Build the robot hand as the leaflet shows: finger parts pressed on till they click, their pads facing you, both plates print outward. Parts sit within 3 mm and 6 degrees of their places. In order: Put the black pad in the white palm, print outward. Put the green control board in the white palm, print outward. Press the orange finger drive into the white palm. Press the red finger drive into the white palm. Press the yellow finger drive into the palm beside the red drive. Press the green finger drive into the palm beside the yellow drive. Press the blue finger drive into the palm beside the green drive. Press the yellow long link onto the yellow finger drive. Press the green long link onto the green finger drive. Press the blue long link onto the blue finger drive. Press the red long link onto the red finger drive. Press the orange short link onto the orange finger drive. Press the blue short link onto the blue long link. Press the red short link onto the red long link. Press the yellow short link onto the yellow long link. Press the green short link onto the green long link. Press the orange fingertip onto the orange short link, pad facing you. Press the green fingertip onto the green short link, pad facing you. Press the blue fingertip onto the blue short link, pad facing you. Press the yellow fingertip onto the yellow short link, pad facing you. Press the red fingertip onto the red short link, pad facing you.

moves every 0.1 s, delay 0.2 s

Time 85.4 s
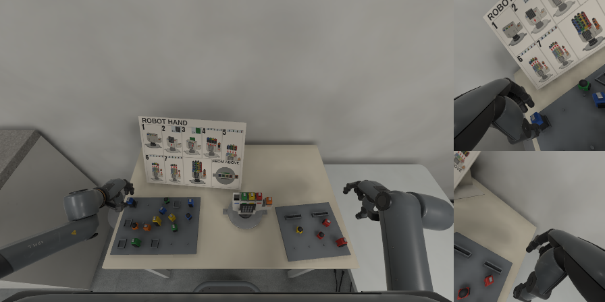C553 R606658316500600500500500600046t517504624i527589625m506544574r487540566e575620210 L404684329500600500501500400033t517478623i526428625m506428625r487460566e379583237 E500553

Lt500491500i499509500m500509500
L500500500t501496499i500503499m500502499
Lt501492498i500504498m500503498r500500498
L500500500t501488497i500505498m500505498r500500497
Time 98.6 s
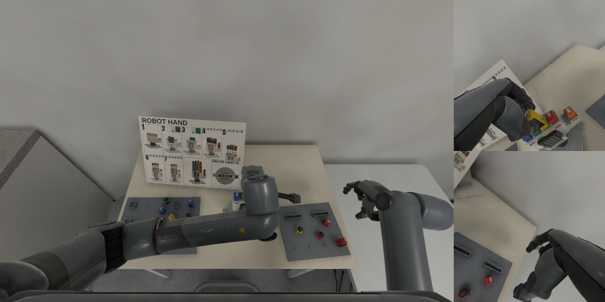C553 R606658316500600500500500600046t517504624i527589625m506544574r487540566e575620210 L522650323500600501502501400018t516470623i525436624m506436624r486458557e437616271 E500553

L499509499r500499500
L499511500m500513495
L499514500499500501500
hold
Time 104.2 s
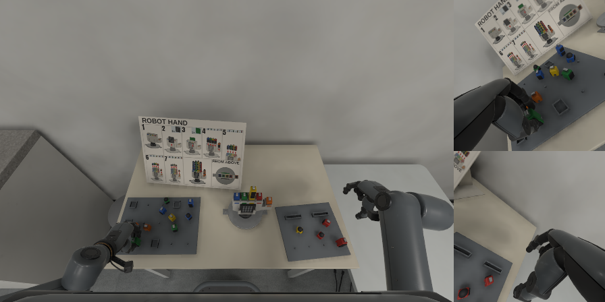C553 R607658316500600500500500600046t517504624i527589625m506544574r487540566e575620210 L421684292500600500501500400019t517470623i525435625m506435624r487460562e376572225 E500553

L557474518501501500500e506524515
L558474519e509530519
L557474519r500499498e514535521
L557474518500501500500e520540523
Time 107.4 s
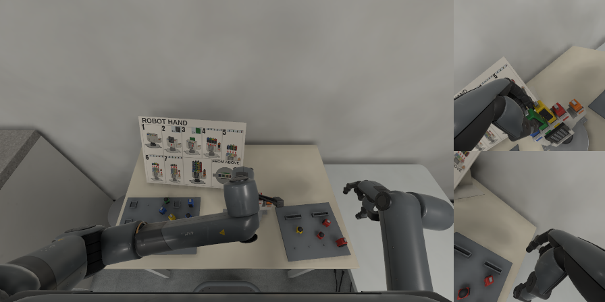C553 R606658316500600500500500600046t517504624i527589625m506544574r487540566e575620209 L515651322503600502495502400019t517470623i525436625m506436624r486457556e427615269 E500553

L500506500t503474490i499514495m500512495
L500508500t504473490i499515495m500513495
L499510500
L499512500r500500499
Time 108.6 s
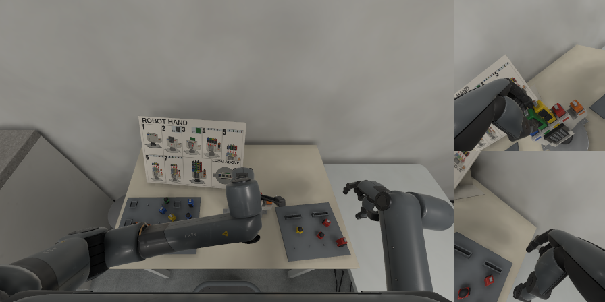C553 R606658316500600500500500600046t517504624i527589625m506544574r487540566e575620210 L515652322503600502500502400017t516470623i525436625m506436624r486457556e428616268 E500553

hold
L500497500t502479493i499511497m500510496
L500498500t501493498i500504499m500504499
Lt500501500i500499500m500499500
L500499500t500501500i500499500m500499500
L500498500t500501500i500498500m500498500
L499496500500499500500t500501500i500498500m500498500
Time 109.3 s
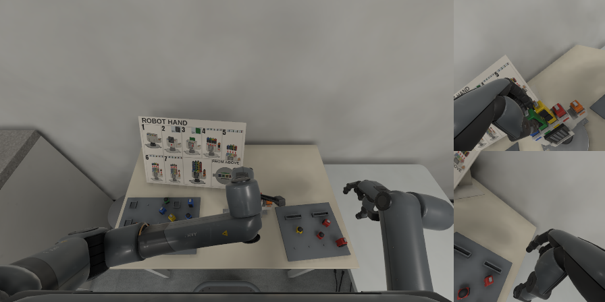C553 R606658316500600500500500600046t517504624i527589625m506544574r487540566e575620210 L515652323503600502500502400021t516472623i525435625m506435625r486457556e428616268 E500553

L494486500t500505500i501494500m500495500r500501502e495497504
L485478501t501506500m500495500r500501505
L466488505500501501500t501505500r500503506
L448506508499501501500t500502500r500502506
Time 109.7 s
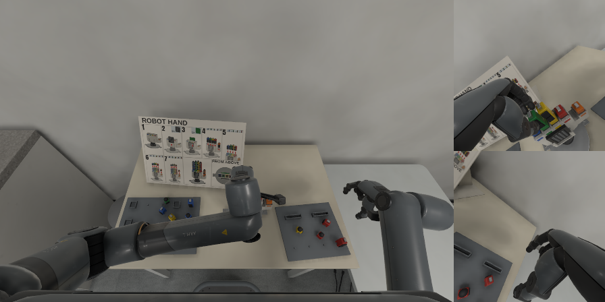C553 R606658316500600500500500600046t517504624i527589625m506544574r487540566e574620210 L513647323503600503501503400028t516475623i526431625m506431625r487458557e426615269 E500553

L443524508499500501500r500501505e453488478
L447536507499500501500r500500504e459486478
L451542507e466486478
L453543507e471487479
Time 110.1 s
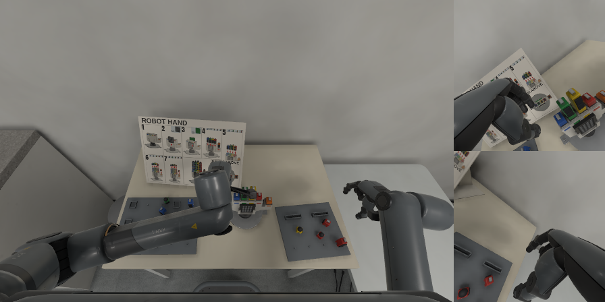C553 R607658316500600500500500600046t517504624i527589625m506544574r487540566e575620210 L493652326502600502500502400034t516479623i526429625m506429625r487460565e408610261 E500553

L454543507500500501500m500500499e477488482
L456543506e483490485
L467540504500500501500
L481534502
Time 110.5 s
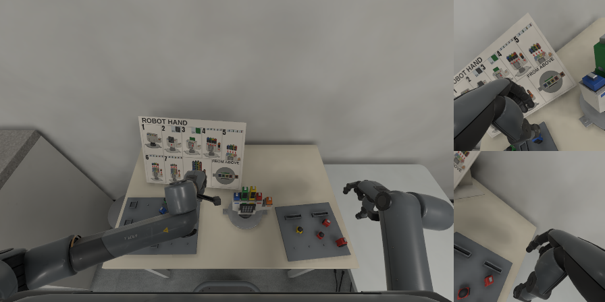C553 R606658316500600500500500600046t517504624i527589625m506544574r487540566e574620210 L469673329501600501499501400034t516479623i526429625m506429624r487460566e397605253 E500553

L492520501
L499506500500500500500
hold
hold
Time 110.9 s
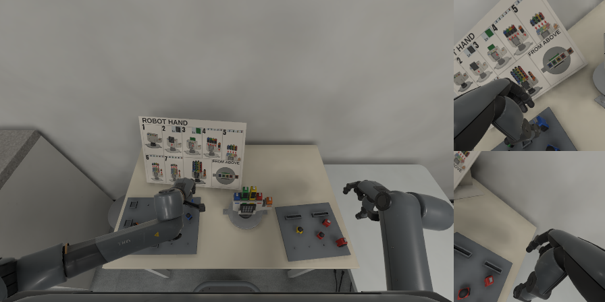C553 R607658316500600500500500600046t517504624i527589625m506544574r487540566e575620210 L464682330500600501499501400034t516479623i526429625m506429624r487460566e398606251 E500553

L498506499
L497511499499500500500
L498513499
L499513500
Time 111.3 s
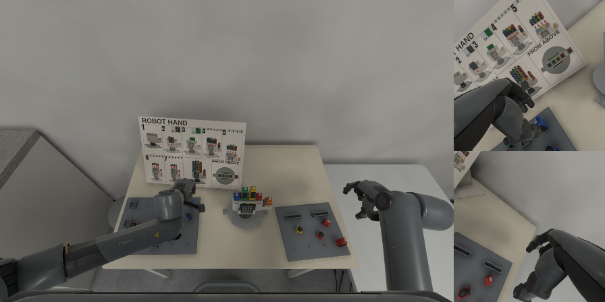C553 R607658316500600500500500600046t517504624i527589625m506544574r487540566e575620210 L464685329500600500499500400034t516479623i526429625m506429624r487460566e398606251 E500553

L500513499
L500511499t500497500i500504499m500502500
L500507500t500491500i499507499m500508500
Lt500488500m500511500
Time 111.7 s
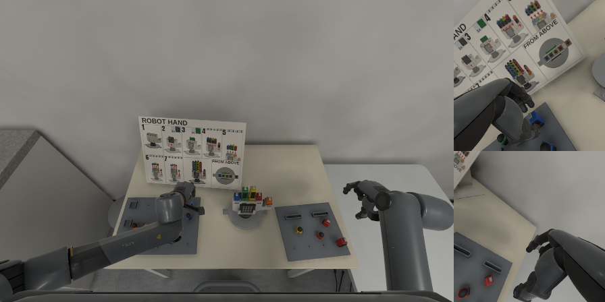C553 R606658316500600500500500600046t517504624i527589625m506544574r487540566e575620210 L463690329500600500499500400033t516478623i526429625m506429624r487460566e400608250 E500553

Lt500493500i500504500m500504500
Lt501500500i500499500
Lt501496499i500501500m500502499
Lt501491497i500504499m500505498r500500497
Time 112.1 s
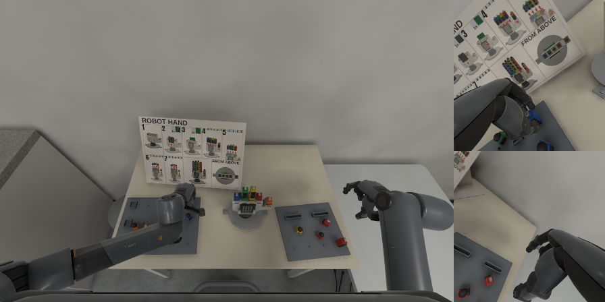C553 R606658316500600500500500600046t517504624i527589625m506544574r487540566e575620210 L464691329500600500499500400021t516472624i525434625m506435625r487460566e400608250 E500553

Lt501487496i499506498m500506497
L500497500m500506498r500500497
L502484500i499507499m500507498r500500497e493494503
L506469499r500500497e490491505
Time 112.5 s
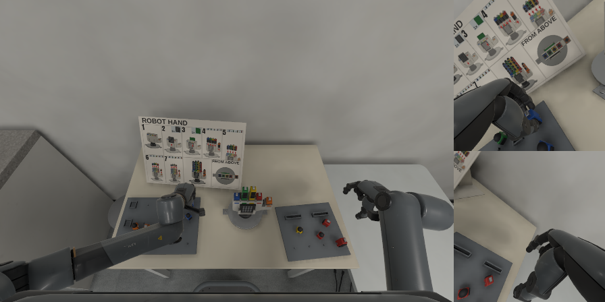C553 R606658316500600500500500600046t517504624i527589625m506544574r487540566e575620210 L464690329500600500499500400019t517470623i525435624m506436624r487460563e400608250 E500553

L519458497r500500497e496494506
L532454495r500500497e504500509
L540452494e511505514
L541452494500501500500e515507517
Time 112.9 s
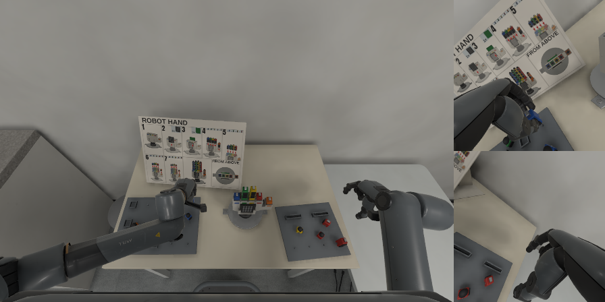C553 R607658316500600500500500600046t517504624i527589625m506544574r487540566e575620210 L472674328500600500499500400018t517470623i525435625m506436624r487460560e399606253 E500553

L542452495m500506498r500499498e520509519
L542455494e527510522
L547464493501500501500e535512523
L550476492t500488497i500506498r500498499e541513522
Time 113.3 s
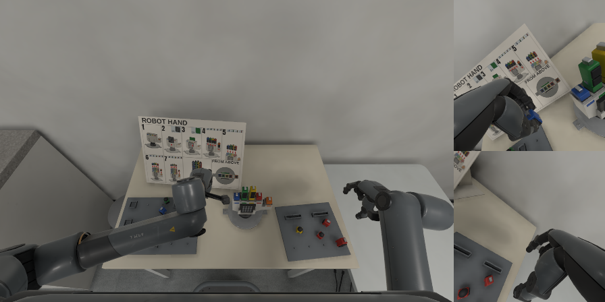C553 R606658316500600500500500600046t517504624i527589625m506544574r487540566e575620210 L489653326501600500499500400018t517470623i525435625m506436625r487459557e407609261 E500553

L544493493500501500500e536510515
L532506495e526507508
L515507498
L503503499
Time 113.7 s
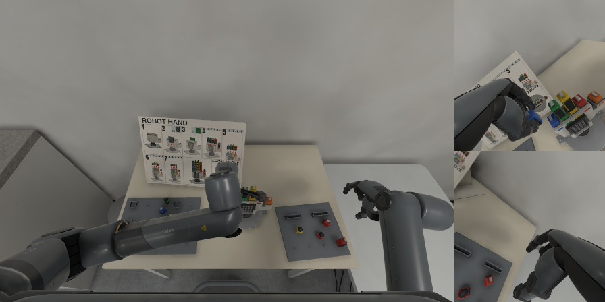C553 R606658316500600500500500600046t517504624i527589625m506544574r487540566e574620210 L506648323500600501498501400018t516471623i525436625m506436625r486457556e422614268 E500553

hold
hold
L500502500501500499500
L501504499501500498500
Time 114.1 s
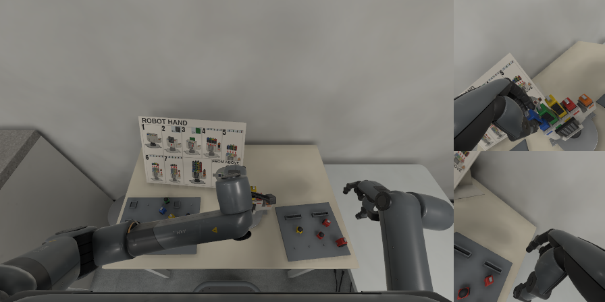C553 R607658316500600500500500600046t517504624i527589625m506544574r487540566e575620210 L509650323500600501498501400018t516471623i525436624m506436625r486457556e424614268 E500553

L500505499
L499504500500499499500
L499504500
L500504500
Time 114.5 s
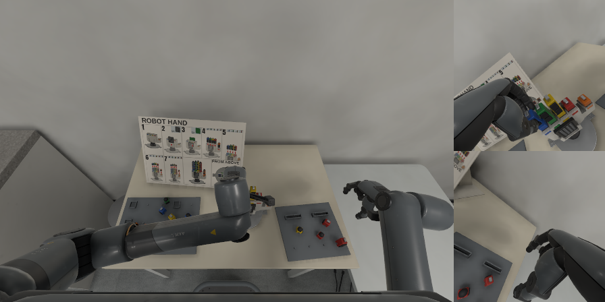C553 R606658316500600500500500600046t517504624i527589625m506544574r487540566e575620210 L509651323502600502498502400018t516471623i525436624m506436625r486457556e422615267 E500553

L501503500
L501503500
hold
hold
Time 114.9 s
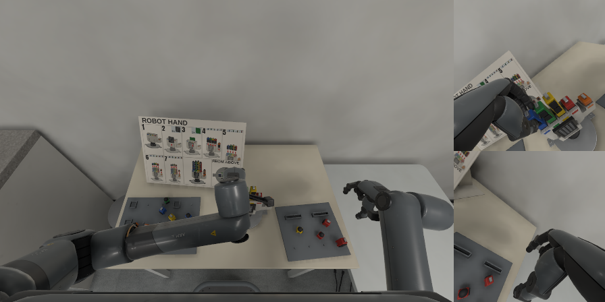C553 R606658316500600500500500600046t517504624i527589625m506544574r487540566e575620210 L509653323502600502499502400018t516471623i525436624m506436625r486457556e422615266 E500553

hold
L500502500t503480494i499509497m500510496r500500501
L500505500t504473490i499513495m500513494
L499507500
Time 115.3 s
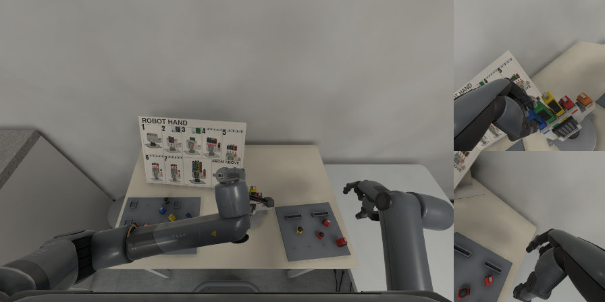C553 R606658316500600500500500600046t517504624i527589625m506544574r487540566e575620210 L509653323503600502499502400018t516470623i525436624m506437624r486457557e423615266 E500553

L499509500t504472490i499513496m500513495
L499511500m500513495r500500499
L499513500
hold
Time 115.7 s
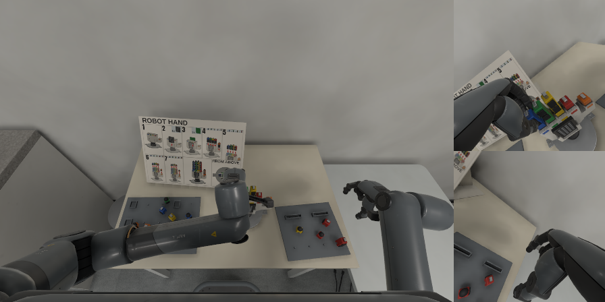C553 R607658316500600501500499600046t517504624i527589625m506544574r487540566e575620210 L509654323503600503498503400017t516470623i525437624m506437624r486457557e423615267 E500553

hold
L499508500
L499504500
L499501500
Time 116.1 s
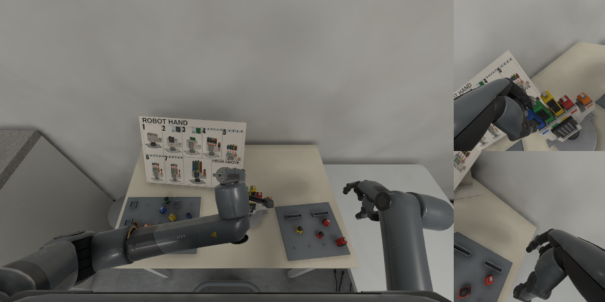C553 R607658316500600501500499600046t517504624i527589625m506544574r487540566e575620210 L509654323503600503498503400017t516470623i525436624m506437624r486457556e423615266 E500553

L499498500
L500497500
hold
hold
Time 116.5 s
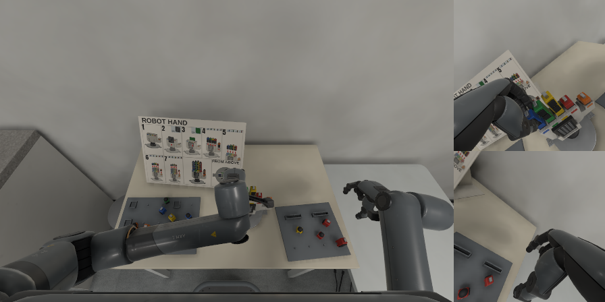C553 R606658316500600500500500600046t517504624i527589625m506544574r487540566e575620210 L509653322502600502499502400017t516470623i525436624m506436625r486457556e423615266 E500553

Ri500501500m500500501
Rt500496500i500505500m500501512
Rt500490500i501509500m500511532
Rt500486499i501515499m500539546
Rt500487498i501510499m500559536
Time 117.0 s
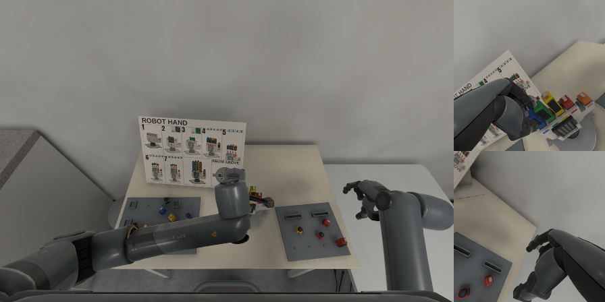C553 R606658316500600500500500600058t517497624i528596625m506548597r487540566e575620210 L509653322502600502499502400017t516470623i525436624m506436625r486457556e423615266 E500553

Ri501507498m500545517
Ri500503499m500526501
Rm500512499
hold
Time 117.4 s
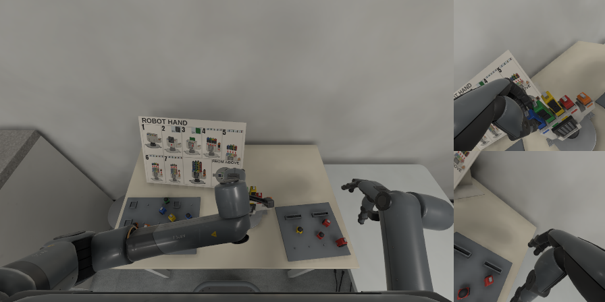C553 R606658316500600500500500600096t517487622i529605623m506601624r487540566e575620210 L509653322502600502499502400017t516470623i525436624m506436625r486457556e423615266 E500553

hold
Rt500505502i499490502m500490501 L500499500t502486496i499507498m500507497
Rt500511502i498484502m500487501 Lt500499500i500501500m500501500
Rt500511502i499485501m500488500 L500500500t500501500i500499500m500499500
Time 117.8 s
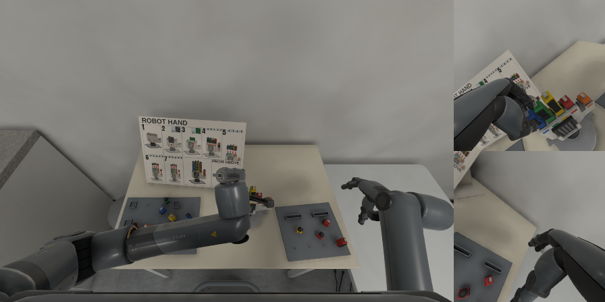C553 R606658316500600500500500600096t517489622i528600625m506602625r487540566e575620210 L509653323502600502499502400018t516470624i525436624m506436625r486457556e423615266 E500553

Rt500512501i499490500m500489500 Lt500501500i500498500m500498500
Ri499491499m500489499 L499500500t500501500i500498500m500498500
Ri499490500m500488500 L498497500t500502500i500497500m500497500
Rt500504498i499489500m500488500 L493486499t501507500i501494500m500494500r500501504e493496504
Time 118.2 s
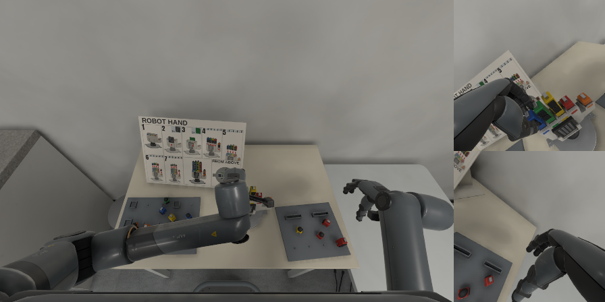C553 R606658316500600500500500600066t517503625i527585625m506586624r487540566e575620210 L509653323503600502499502400023t516473624i525434625m506434625r486457556e423615266 E500553

Rt500507499i499489500m500488500 L485477498i500496500r500501505
Rt500510500i500495500m500495500 L465485498t501504500i500497500r500501505
R499500498t500511500i500495500m500495500 L445499496499500501500t500500499r500501505
R498505490500499500500t500511500m500497500 L435505494t500499500r500501505e446478470
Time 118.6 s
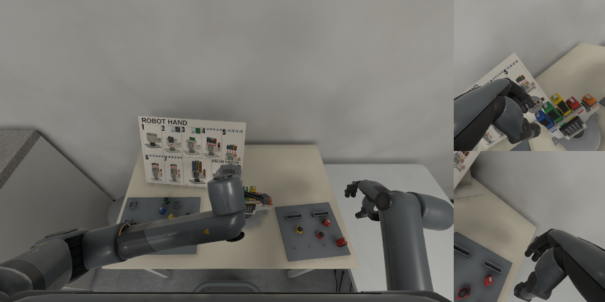C553 R606658316500600500500500600047t517511624i526574625m506575625r487540566e574620209 L498647322502600502498502400034t517479624i526429625m506429625r487458561e415613264 E500553

R497511481500497500500t500500499i500498500m500499500 L434505494r500501504e447471468
R498520472500496500500t500502499i500497499m500496499r500500499 L435506494499499500500e450464467
R499527466500495500500t500503500i500500499m500499500r500500501e498485469 L437506494499499501500r500500501e455459467
R498532462500495500500i500501500e504480465 L437505495500499501500r500500501e460453468
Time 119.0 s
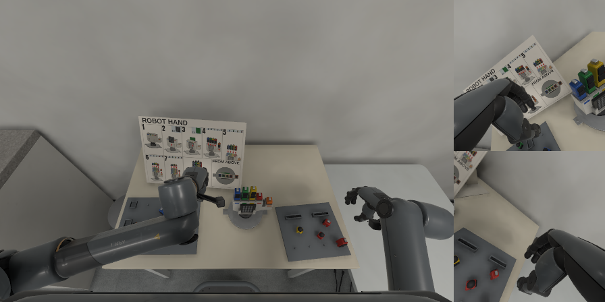C553 R606665307500600500495500600038t517516623i526570624m506571624r487540566e573618203 L470649319502600501499501400033t517478624i526428625m506428625r487460566e393601250 E500553

R498533463500495500500t500504501r500500501 L436505495500499501500e466448470
R498532474500496500500t500502500i500499500m500499500r500500499 L436505495e472444473
R498528487500497500500t500502500i500499500m500501500r500501500 L439506495499499501500e480446479
R499517496 L455514497e490468486
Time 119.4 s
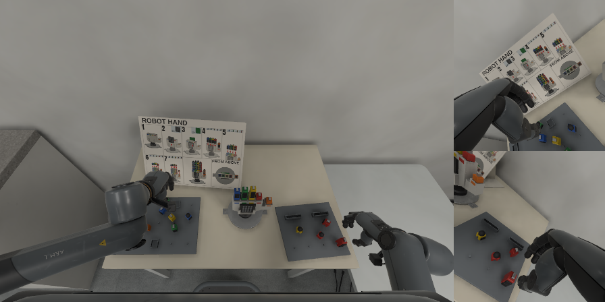C553 R605677294500600500489500599034t517521624i526572625m506571624r487540567e573611192 L445651317501600501499501400033t517478624i526428625m506428625r487460567e377578238 E500553

Ri500501500m500501500 L473519499e498491492
R501501500 L488514500
Rr500499500 L496505500
hold
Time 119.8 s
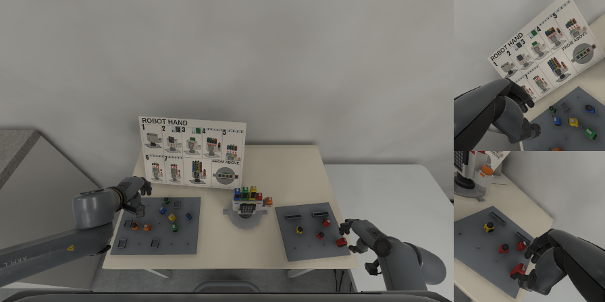C553 R605682293500600500488500599034t517522624i526572624m506572624r487541567e573611191 L432657316500600500500500400033t517478624i526428625m506428625r487460567e375570233 E500553

R500499500
hold
hold
R499503502500501500500
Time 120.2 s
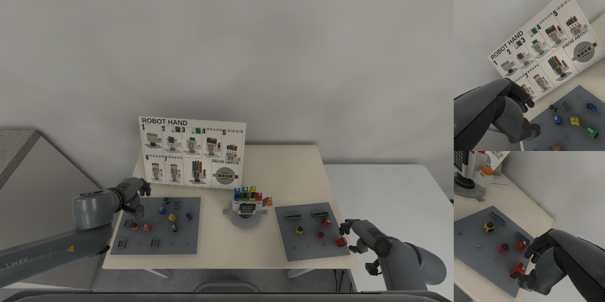C553 R605681293500600500488500599034t517522624i526572624m506572624r487540567e573611192 L431657316500600500500500400033t517478624i526428625m506428625r487460567e375570233 E500553

R497506503
R497509502500501500500
R499511501
R500512500
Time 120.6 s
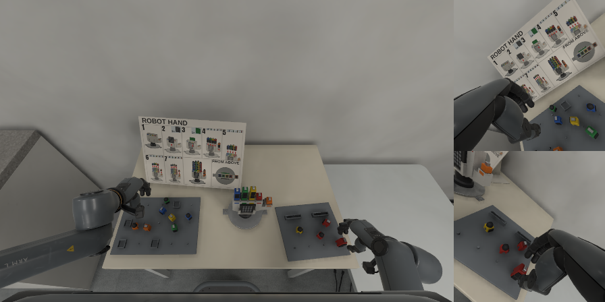C553 R604685294500600500489500599034t517522624i526572624m506572624r487540567e572612193 L431657316500600500500500400033t517478624i526428625m506428625r487460567e375570233 E500553

R500511499t500503500i500498500m500497500
R501507499t500508500i499493500m500492500
Rt500511500i499489500m500488500
R500500500t500501500i500499500m500499500
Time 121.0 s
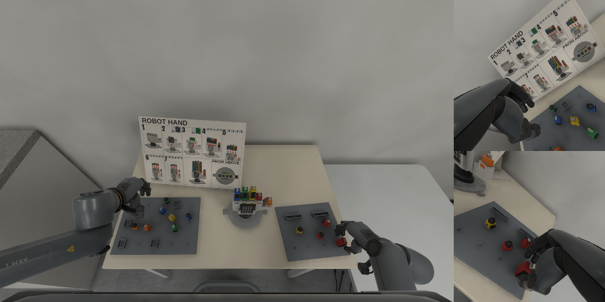C553 R604688294500600500489500599028t517525624i526570624m506569625r487540567e572613194 L431657316500600500500500400033t517478624i526428625m506428625r487460567e375570233 E500553

Rt500505499i500499500m500499499r500500499
Rt501511497i500498499m500498498r500500497
R500498500t501513497i500495499m500495498
R497485502t501510497m500494498r500500497
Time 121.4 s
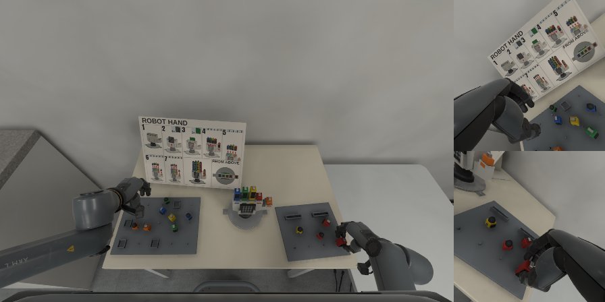C553 R604688294500600500489500599020t517530623i525566625m506566624r487540566e572613194 L431657316500600500500500400033t517478624i526428625m506428625r487460567e375570233 E500553

R492472504t501511497i499493498m500492498r500500497
R476468510500501500500r500500497e494497493
R458471517500502500500m500493498r500500497e496498494
R449473522500502500500r500500497e498500498
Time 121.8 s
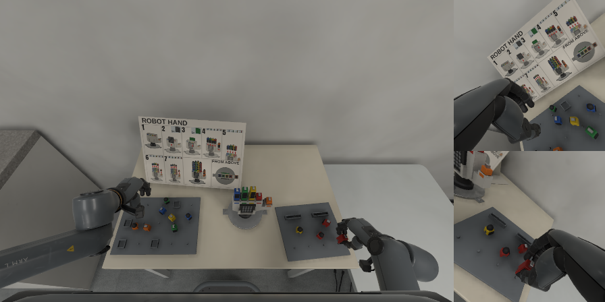C553 R596677297500600500490500600018t517530623i525566624m506565625r487540561e570612192 L431657316500600500500500400033t517478624i526428625m506428625r487460567e374570233 E500553

R448474522501502500500e496503503
R448474522r500501498e498505507
R448474522500501500500e497508512
R449474522500501500500e499510517
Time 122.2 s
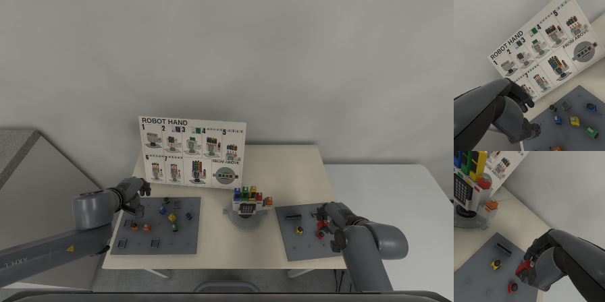C553 R574666306500600501493499600018t517530623i525566624m506565625r487540559e569613192 L431657316500600500500500400033t517478624i526428625m506428625r487460567e375570233 E500553

R448474522501501500500r500501499e502512522
R448475522501501500500e501514527
R448474522500502501500e500515533
R449474521r500501499e497515538
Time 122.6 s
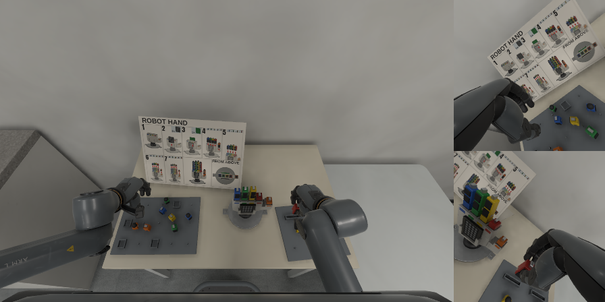C553 R551655315501600501495499600018t517530623i525566624m506565625r487542558e569618202 L431657316500600500500500400033t517478624i526428625m506428625r487460567e375570233 E500553

R452477520501501500500e501513541
R461487516e501509534
R473497511e501505525
R486501505e502502513
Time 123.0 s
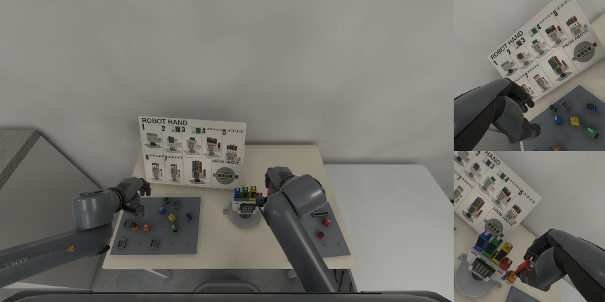C553 R532647323501600502497498600018t517530623i525566624m506565625r486542557e568623218 L431657316500600500500500400033t517478624i526428625m506428625r487460567e375570233 E500553

R496500501e502500504
hold
hold
hold
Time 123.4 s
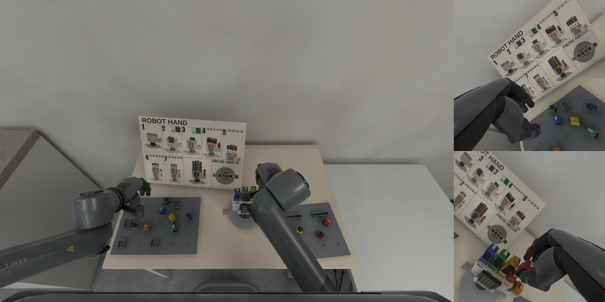C553 R529647324500600502497498600018t517530623i525566624m506565625r486543557e569624221 L431657316500600500500500400033t517478624i526428625m506428625r487460567e375570233 E500553

L500500500
R500501499
R500504498500499501500
R499505497
R500504498
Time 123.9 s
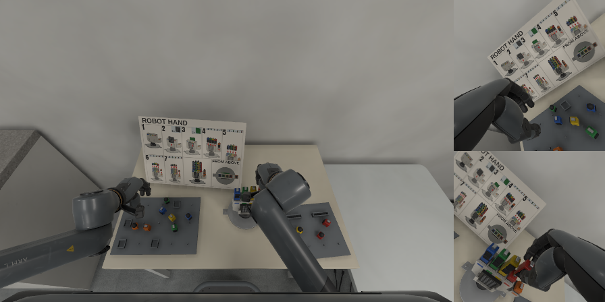C553 R529648323499600502496498600018t517530623i525566624m506565625r486543557e569624220 L431657316500600500500500400033t517478624i526428625m506428625r487460567e375570233 E500553

R500504500
R500504501
R500504500
R500503500
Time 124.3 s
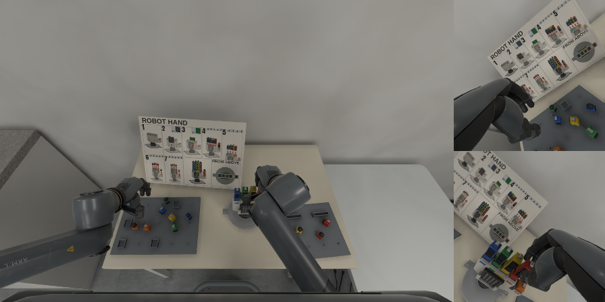C553 R529650323499600502496498600018t517530623i525566624m506565625r486543557e569624220 L431657316500600500500500400033t517478624i526428625m506428625r487460567e375570233 E500553

R500502500
R500501500
hold
hold
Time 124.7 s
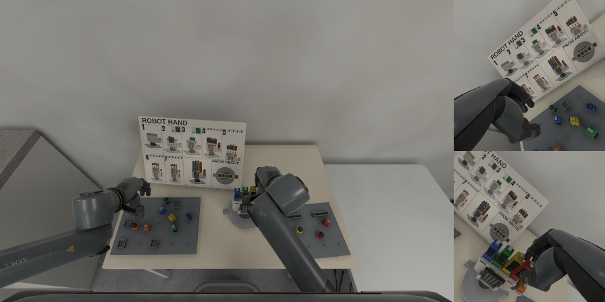C553 R529651323499600502496498600018t517530623i525566624m506565625r486543557e569623219 L431657316500600500500500400033t517478624i526428625m506428625r487460567e375570233 E500553

R500503500t501518494i499490497m500490496
R500505500t502525491i499486496m500487494
R500507499t502526490m500487494
R500509500m500486494
R501511500t503526490
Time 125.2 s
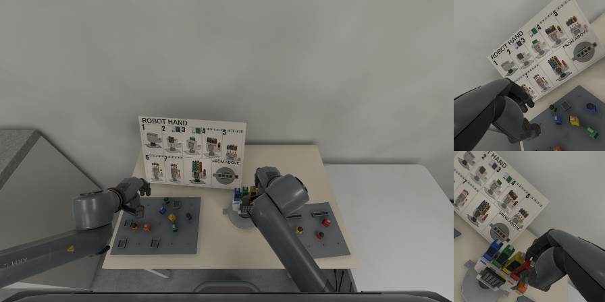C553 R529652323499600503496497600017t516531623i525565624m506564624r486543557e570623220 L431657316500600500500500400033t517478624i526428625m506428625r487460567e375570233 E500553

R501513500
Rt504527490m500488495
hold
R501508500
